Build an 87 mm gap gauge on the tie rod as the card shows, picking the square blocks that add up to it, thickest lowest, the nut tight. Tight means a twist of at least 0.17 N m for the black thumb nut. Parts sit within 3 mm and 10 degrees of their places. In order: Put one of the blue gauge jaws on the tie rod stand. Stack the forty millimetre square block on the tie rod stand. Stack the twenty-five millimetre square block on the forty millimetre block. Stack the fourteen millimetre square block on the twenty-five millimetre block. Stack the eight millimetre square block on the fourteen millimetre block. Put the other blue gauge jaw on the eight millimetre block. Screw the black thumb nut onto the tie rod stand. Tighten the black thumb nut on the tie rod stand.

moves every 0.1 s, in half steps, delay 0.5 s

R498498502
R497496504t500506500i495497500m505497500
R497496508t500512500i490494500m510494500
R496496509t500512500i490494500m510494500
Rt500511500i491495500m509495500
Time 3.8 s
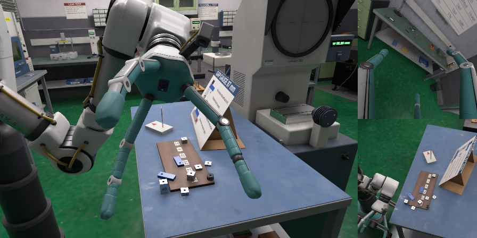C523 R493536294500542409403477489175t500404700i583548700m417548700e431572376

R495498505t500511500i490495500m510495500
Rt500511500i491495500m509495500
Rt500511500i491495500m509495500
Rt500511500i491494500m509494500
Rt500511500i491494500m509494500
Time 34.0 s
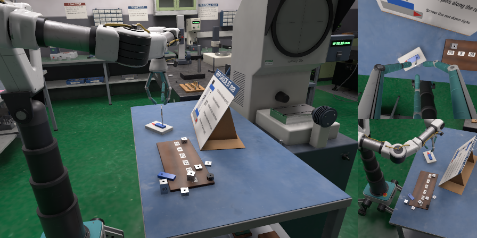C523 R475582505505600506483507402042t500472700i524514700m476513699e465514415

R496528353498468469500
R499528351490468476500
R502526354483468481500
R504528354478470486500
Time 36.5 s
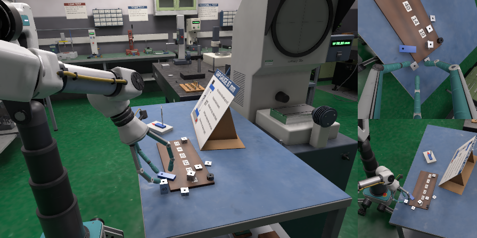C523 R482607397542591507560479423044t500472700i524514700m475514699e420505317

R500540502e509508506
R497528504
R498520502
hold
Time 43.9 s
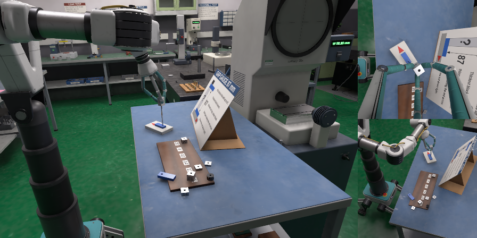C523 R475585511528593522594478473023t500483699i515509699m483510699e467504409

R502498502
R498500502
R498502502
R498502502500500500500
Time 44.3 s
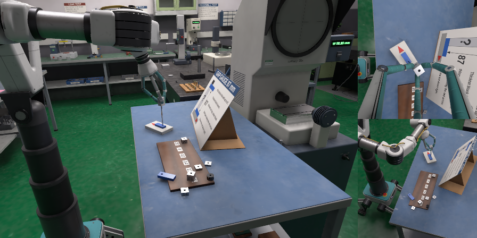C523 R475585511527594522594479473023t500483699i515509699m483510699e467504409

hold
hold
hold
hold
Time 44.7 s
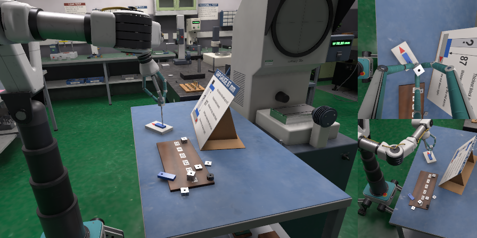C523 R475585512524595522595482474023t500483699i515508699m483510699e467505408

hold
R500496502
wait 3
R498502502
R496510501
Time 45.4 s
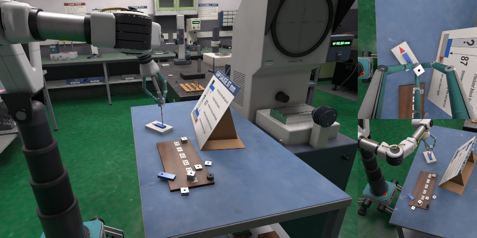C523 R475585512524595522595482474023t500483699i515508699m483510699e467505408

R496514501500502498500
R496514501i496499499m509491497
R496512501
R496510501
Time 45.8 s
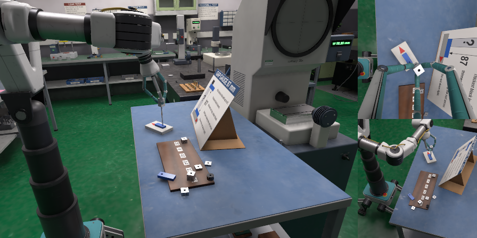C523 R475585512524595522595483474023t500482699i515508699m483510699e467505408

R498506502
hold
hold
R498500500510500502500
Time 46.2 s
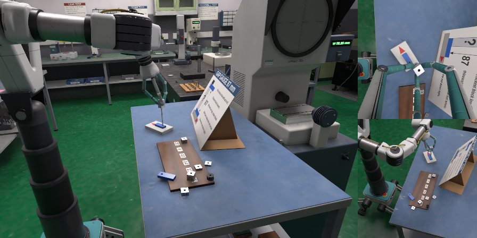C523 R475588512524594522595482473024t500483699i515509699m482510699e467507408

R498498500514500503500
R498498500499500504500
R497496504483500503500
R499498506487500494500
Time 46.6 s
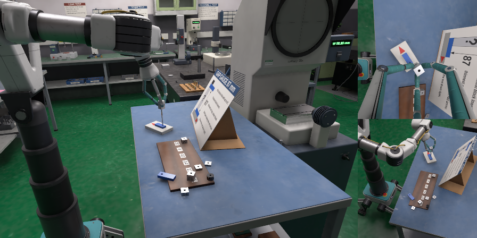C523 R475589512524594522595482473023t500483699i515509699m482510699e467507408

R495500503505500485500
R496500499511500498500
R500496498505500515500
R502496502492500509500t499508498i497497499m510492496
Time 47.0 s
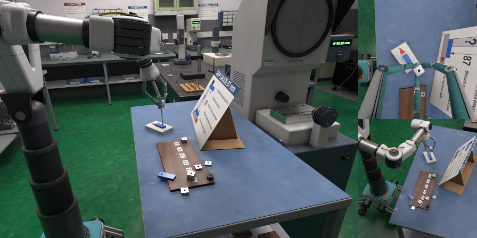C523 R475589511523595523595484473023t500483699i515509699m483510699e467507407

R497498506486500489500
R495498505492500486500m511491495
R496498501503500496500
R500496498508500503500m510492496
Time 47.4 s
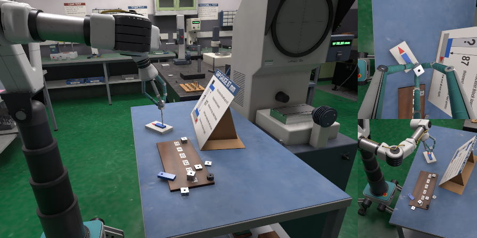C523 R475589511524594524595483473023t500483699i514509699m482509700e467507406

hold
hold
hold
R498512502
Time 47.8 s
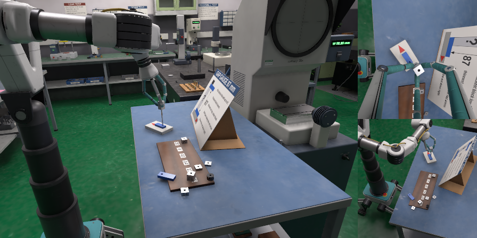C523 R475589512526594520594479473023t500482699i515508699m482509699e467506410

R498528502
R498552502500498500500
R498566502
R498576502500498500500
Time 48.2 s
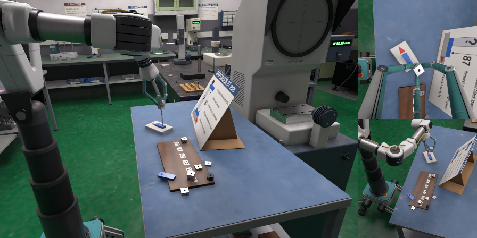C523 R475589512525594523595482473023t500482699i515508699m483509699e467507408

R498578502500498500500
R498566502
R498552502500498500500
R498532502
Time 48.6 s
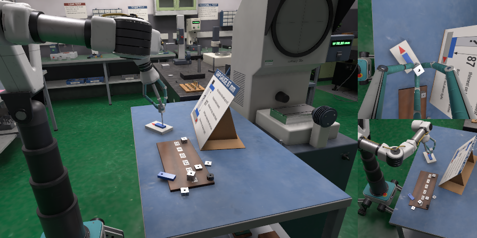C523 R475596512524594523595482474023t500482700i515508699m483509699e467511408

R498520502t500507498i497498499m507493497
R498510502t500502499i499499499m502498499
Rt500499500i501500500m499500500
Rt500499500i501501500m499501500
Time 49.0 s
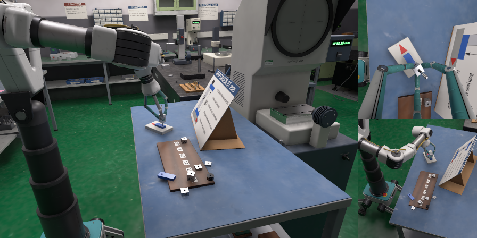C523 R475608512524594523595482475023t500482699i515508699m483509699e465517409

Rt500498500i502501500m499501500
Rt500498500i503502500m498501500
Rt500495500i505503500m496502500
Rm497502500
